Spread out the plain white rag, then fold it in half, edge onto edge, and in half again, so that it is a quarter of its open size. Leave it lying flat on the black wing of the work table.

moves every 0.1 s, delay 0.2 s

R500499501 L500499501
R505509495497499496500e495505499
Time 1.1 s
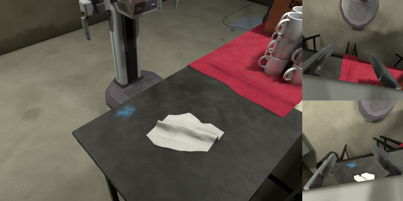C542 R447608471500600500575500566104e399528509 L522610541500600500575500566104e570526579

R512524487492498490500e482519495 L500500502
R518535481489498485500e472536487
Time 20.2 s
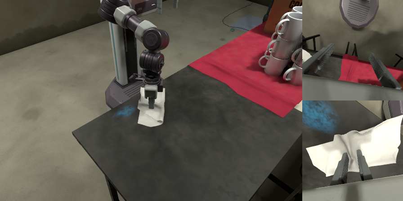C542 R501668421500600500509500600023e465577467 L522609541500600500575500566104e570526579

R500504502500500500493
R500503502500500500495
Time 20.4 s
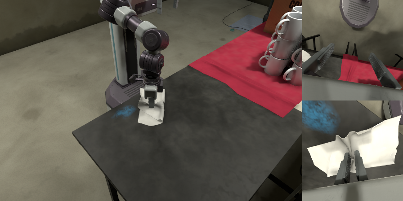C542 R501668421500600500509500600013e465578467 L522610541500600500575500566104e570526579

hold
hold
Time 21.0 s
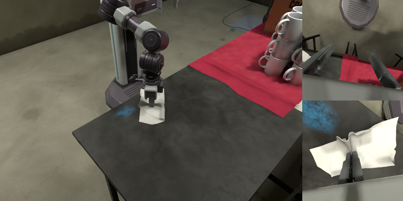C542 R501669421501600500509500600004e465578467 L522610541500600500575500566104e570526579

R501452502495497499500
R504453497494496499500
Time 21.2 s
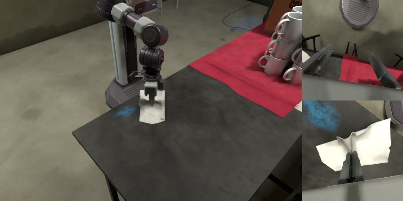C542 R501662420501600496508504600003e461573467 L522610540500600500575500566104e570526579

R510458491493495499500
R518469483489494499500
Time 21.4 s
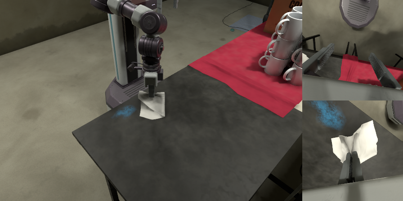C542 R501652421502600492506507600003e458566468 L522609541500600500575500566104e570526579

R525480477485492498500
R531490471483491497500
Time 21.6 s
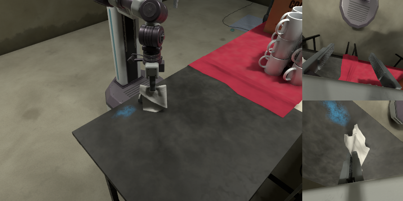C542 R503643419503599488502512599003e458561469 L522609541500600500575500566104e570526579

R535496467482491497500
R537499465482490497500
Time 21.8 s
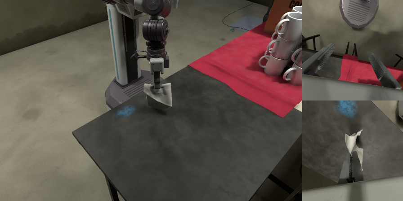C542 R508639414505597478497522597003e461560470 L522610541500600500575500566104e570526579

R538498464482490497500
R538498464482490496500
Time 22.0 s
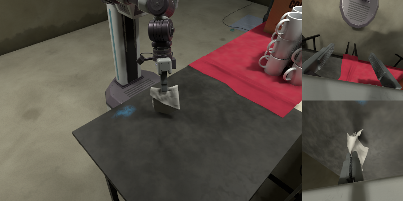C542 R515638407509594467491534594003e464561471 L522609541500600500575500566104e570526579

R538498465482491496500
R537498465482491496500e525528501
